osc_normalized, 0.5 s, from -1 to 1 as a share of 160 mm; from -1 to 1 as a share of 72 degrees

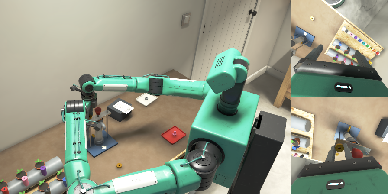R 718 -41 250, 0 0 -100, 9 -100 0, 28. L 585 242 350, 0 0 -100, 0 100 0, 110. Base. Camera 14 989 1346, 28 -74 -61, -91 -41 7

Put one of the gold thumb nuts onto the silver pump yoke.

[-0.002, -0.001, -0.007, 0.000, 0.000, 0.000, 1.00, 0.000, 0.000, 0.000, 0.000, 0.000, 0.000, -1.00, 0.000, 0.000, 0.000]
